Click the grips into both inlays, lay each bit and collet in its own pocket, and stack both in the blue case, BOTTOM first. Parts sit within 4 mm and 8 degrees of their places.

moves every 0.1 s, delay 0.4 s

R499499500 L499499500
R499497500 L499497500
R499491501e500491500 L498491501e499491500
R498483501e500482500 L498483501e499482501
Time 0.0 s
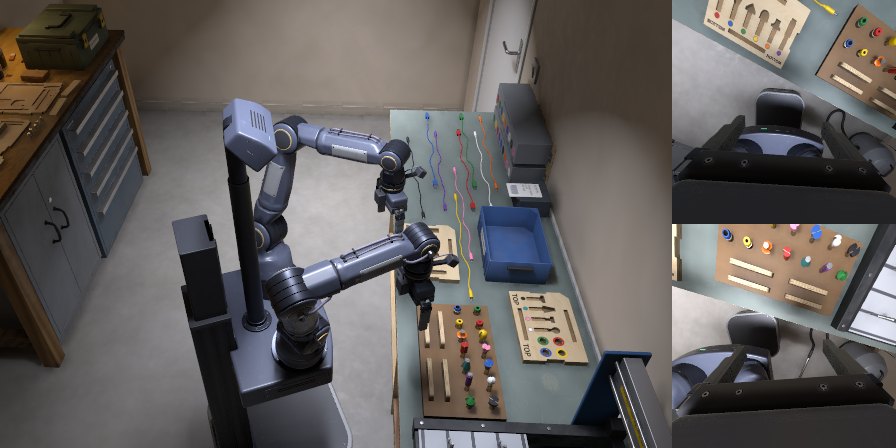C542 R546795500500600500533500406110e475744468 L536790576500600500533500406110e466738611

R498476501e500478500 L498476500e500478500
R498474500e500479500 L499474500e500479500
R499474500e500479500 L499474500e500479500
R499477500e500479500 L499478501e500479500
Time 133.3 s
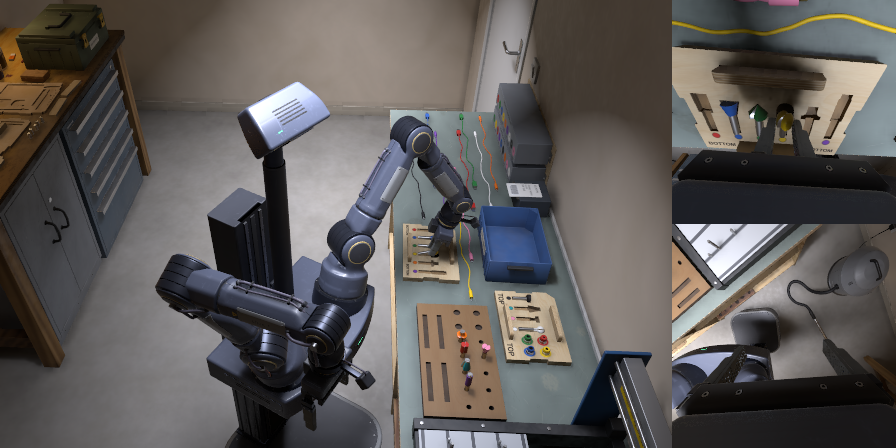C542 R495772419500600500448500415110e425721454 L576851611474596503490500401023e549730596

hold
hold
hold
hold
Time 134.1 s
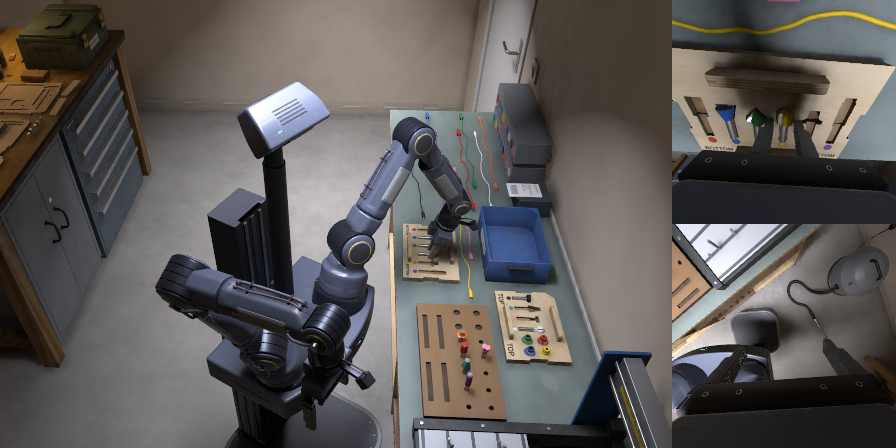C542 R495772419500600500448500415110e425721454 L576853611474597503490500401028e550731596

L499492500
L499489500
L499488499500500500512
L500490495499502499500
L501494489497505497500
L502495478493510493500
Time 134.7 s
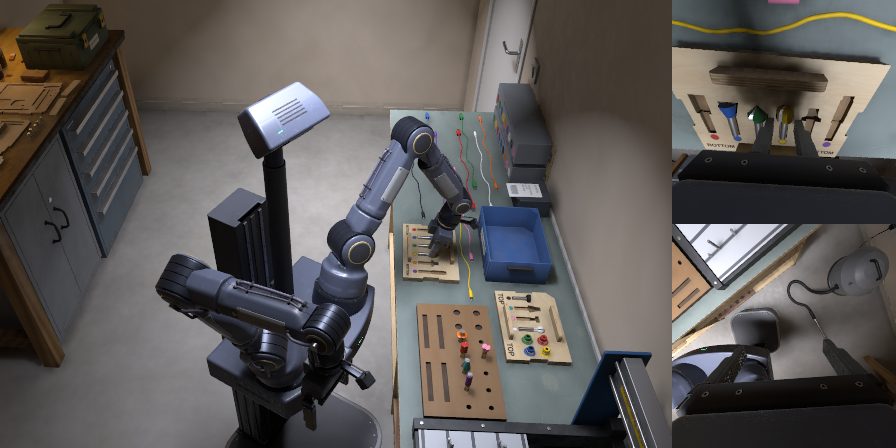C542 R495772419500600500448500415110e425721454 L576851611474597503490500401028e549730596

L503495467489514491500
L505493456485519488500
L506492448482522486500
L505492446482523485500
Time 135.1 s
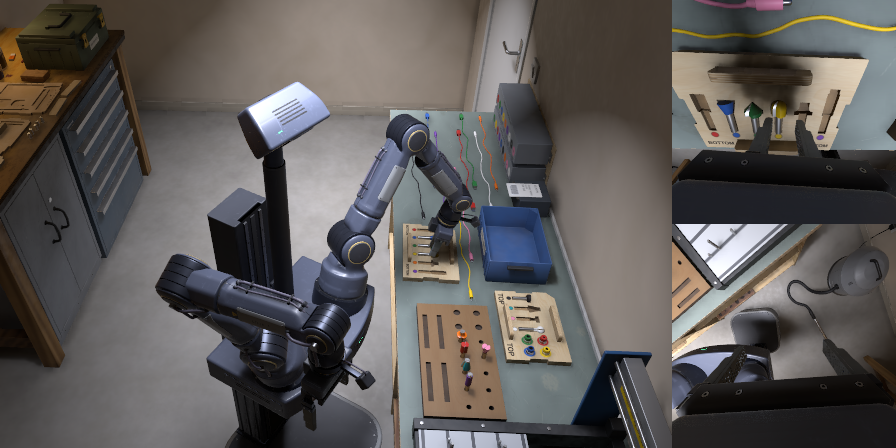C542 R495772419500600500448500415110e425721454 L576848607478597501484497401039e546728595

L505492447483522485500
L506492449483521486500
L506493452484521487500
L505493453484520487500
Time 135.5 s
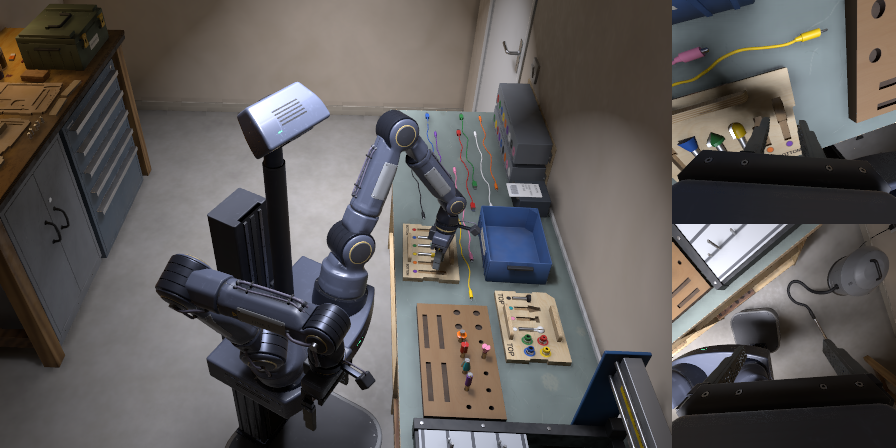C542 R495772419500600500448500415110e425721454 L579845588493598483455482413040e538724594

L505493453484520487500
L505493452483521487500
L506493450483521486500e516516517
L507492447482522485500
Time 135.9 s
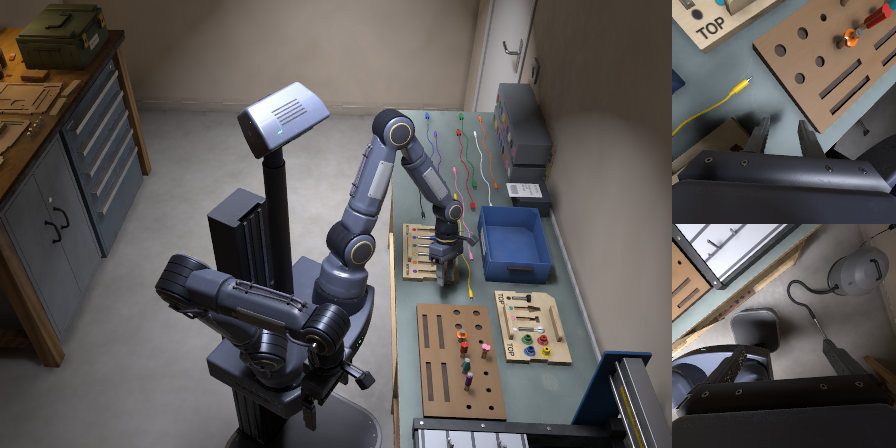C542 R495772419500600500448500415110e425721454 L581842566504592460425476438040e536723594

L506491447482523485500
L505492452483521487500
L504494462486517490500
L502499474491511492500
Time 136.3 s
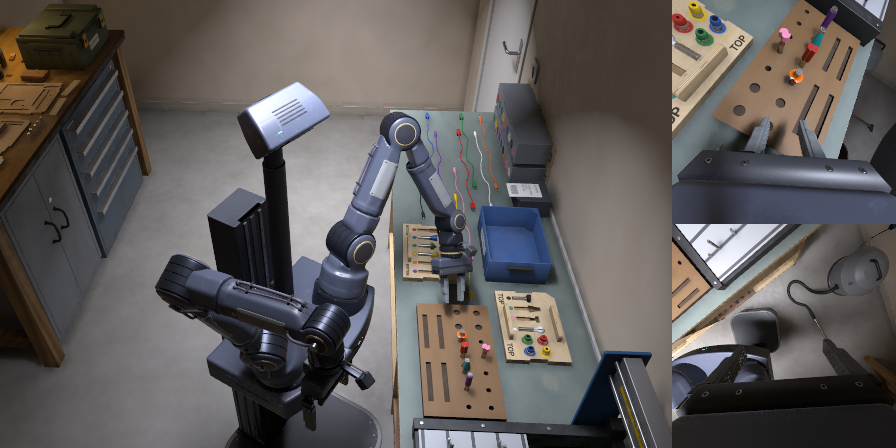C542 R495772419500600500448500415110e425721454 L584839544505578438406482470040e541727599

L501503484494506495500
L500507492497503498500
L499509498
L499508500
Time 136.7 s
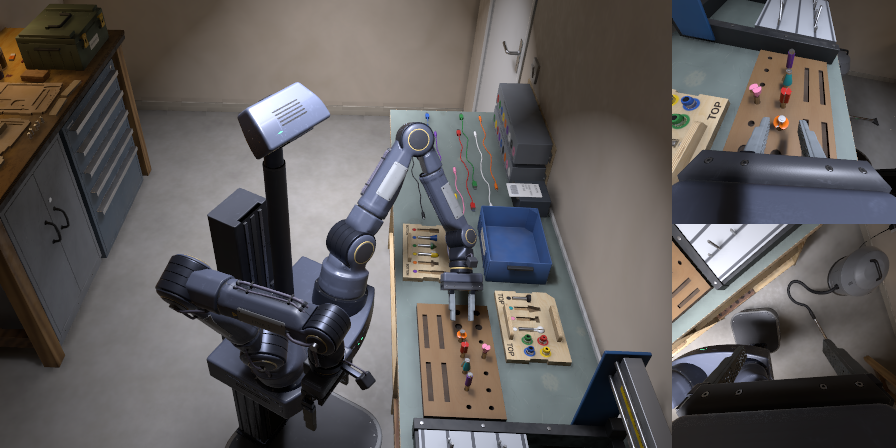C542 R495772419500600500448500415110e425721454 L586836525497562421400497501040e552739606

L499505501
hold
hold
hold
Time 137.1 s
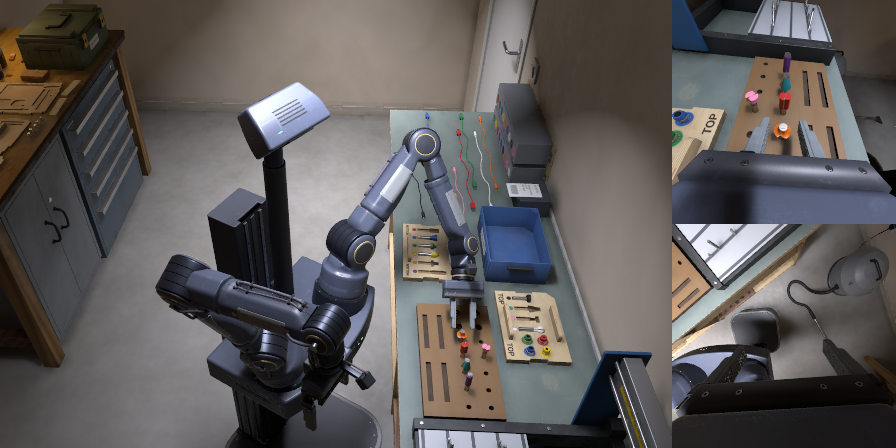C542 R495772419500600500448500415110e425721454 L587840522495559419400500506040e558745608

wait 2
L500505500
L500511500
L499515501
L499515501
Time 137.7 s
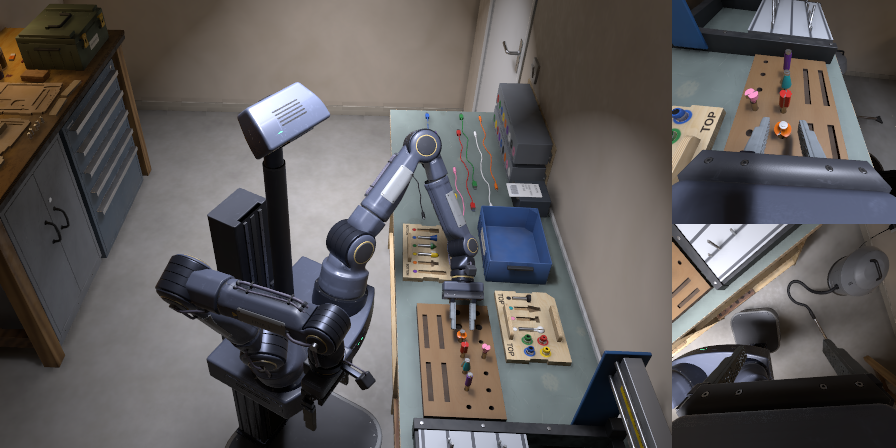C542 R495772419500600500448500415110e425721454 L587841522495559419400500505040e558746609

L499510500
L499505500500500500483
hold
hold
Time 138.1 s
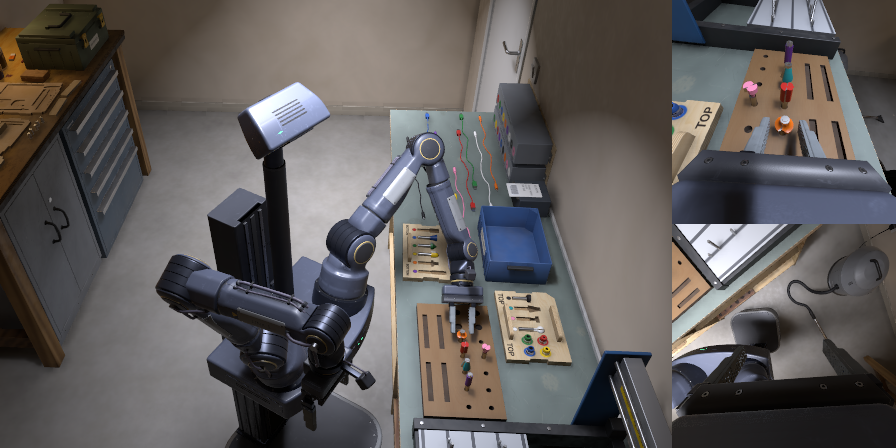C542 R495772419500600500448500415110e425721454 L587846522495559419400500505040e561750610

hold
hold
hold
hold
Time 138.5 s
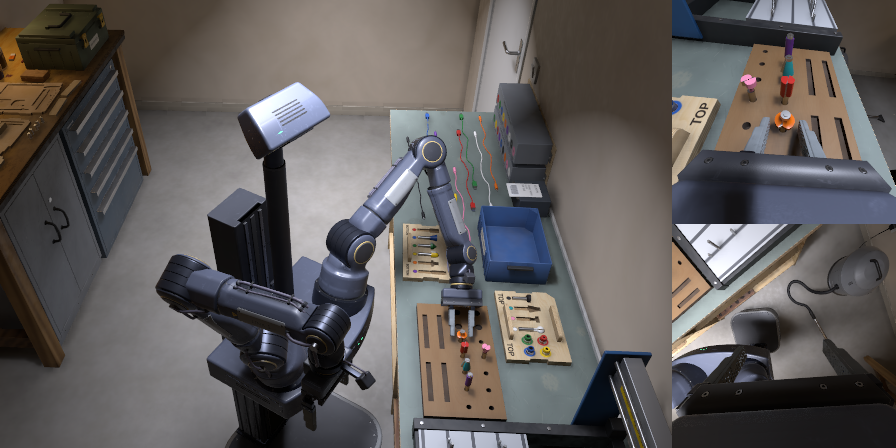C542 R495772419500600500448500415110e425721454 L587848522495559419400500505040e563753611

L499500500500500500495
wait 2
L499496500
L499491500
L499483500
L499477501
L498478505502498501500
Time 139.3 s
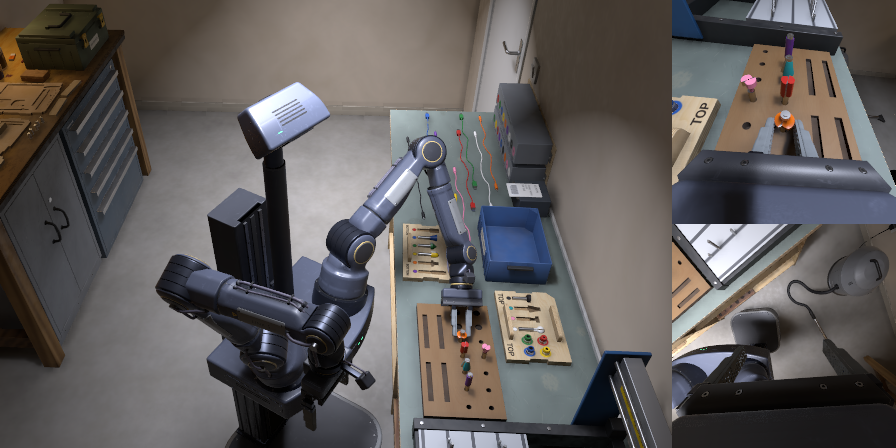C542 R495772419500600500448500415110e425721454 L587848522495559419400500505027e563753611

L497483511504495503500
L496490522507489507500
L494496533511484510500
L492500544516479513500
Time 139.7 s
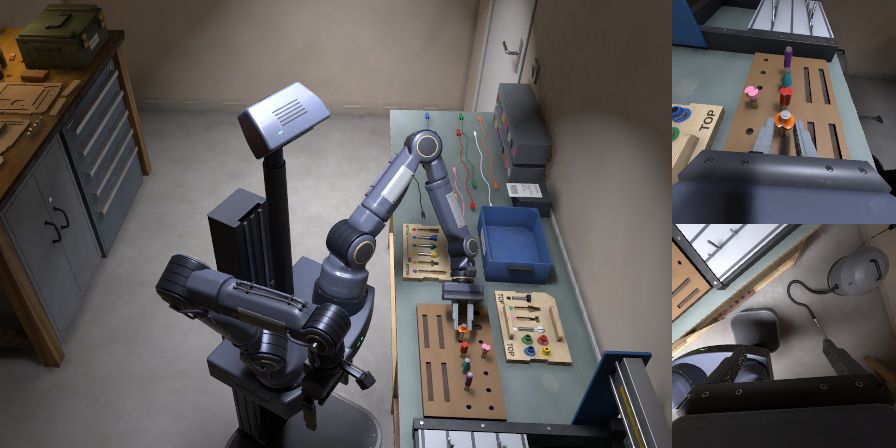C542 R495772419500600500448500415110e425721454 L587841522496559420400499505027e559747609

L491502549518477516500
L491502550518477516500
L492502547518478515500
L493502545517479514500
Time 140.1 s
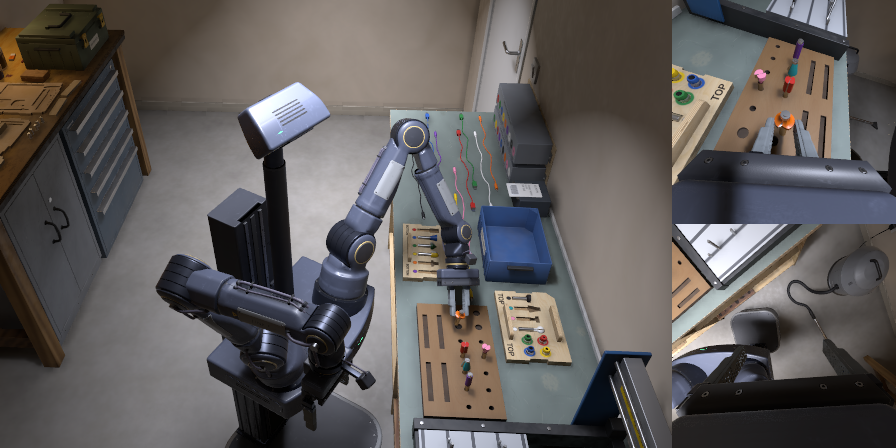C542 R495772419500600500448500415110e425721454 L585837533503570428402488485027e548735605

L493501543516480514500
L493501543516480514500
L493502543516480513500
L493502544516479514500
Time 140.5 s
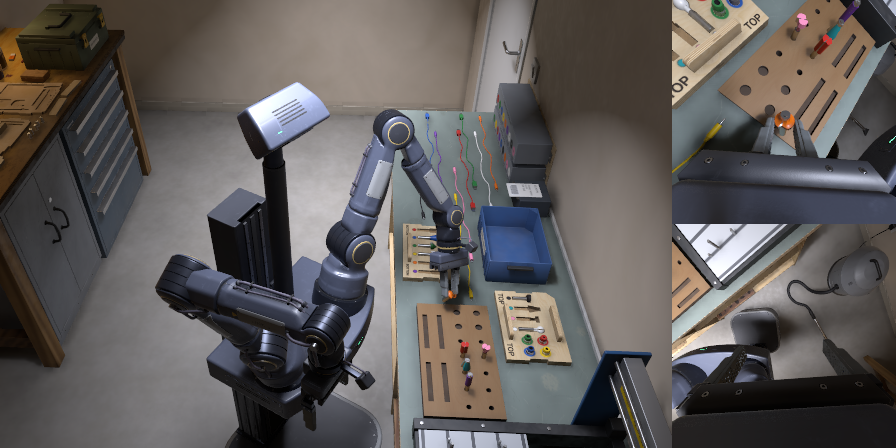C542 R495772419500600500448500415110e425721454 L581838554505587451418476448027e536723595

L492502546517478515500
L492502548518478515500
L492503548518478515500
L493503541516481513500
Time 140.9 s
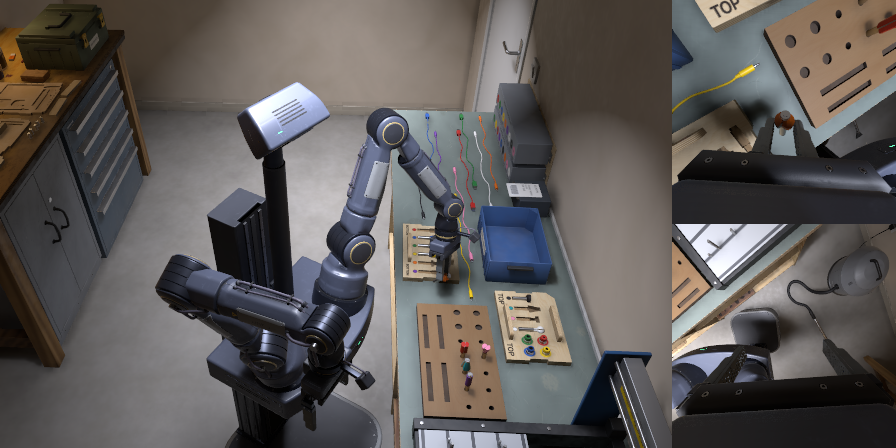C542 R495772419500600500448500415110e425721454 L578839573498596473444477421027e532721591

L494503533513484511500
L497504521508490507500
L498506510504495504500
L498505504
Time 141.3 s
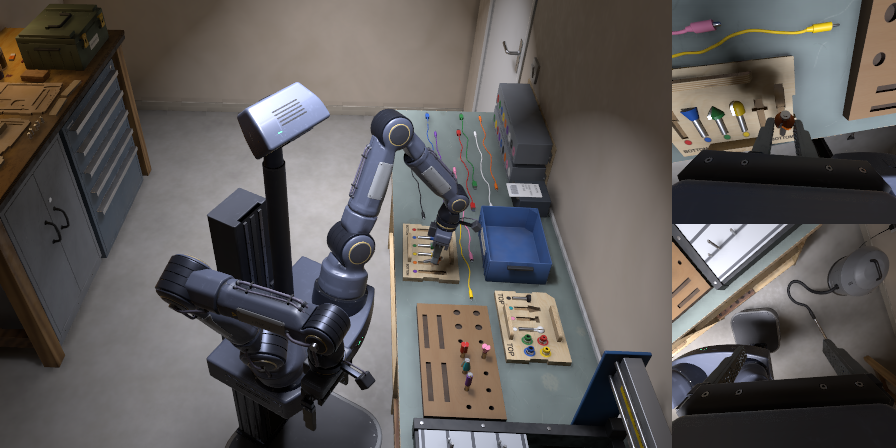C542 R495772419500600500448500415110e425721454 L575840593482598495478491403027e535722592

L500503501
L500501500
hold
hold
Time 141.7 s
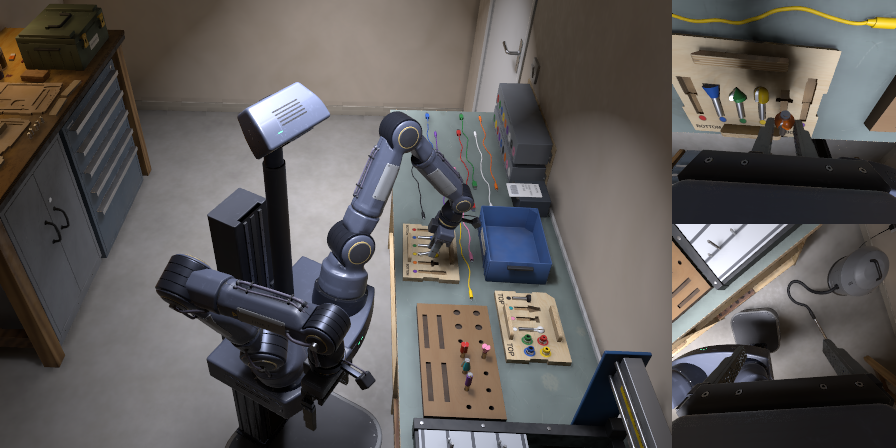C542 R495772419500600500448500415110e425721454 L573842601472596502491500400027e541725593

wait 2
L500505500
L501510500
L501513500
L500513500
L499511500
